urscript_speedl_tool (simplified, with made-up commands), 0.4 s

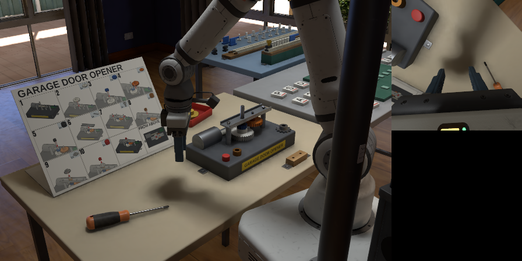R -53 531 966, 0 100 1, -9 1 -100, 50. Base. Camera 645, -1 44 90, 100 3 0

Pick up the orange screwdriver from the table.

speedl(in_tool([-0.175, 0.164, 0.041, 0.01, -0.01, -0.47]), a=5)
rq_move(140)
set_base([0.000, 0.000, 0.000])
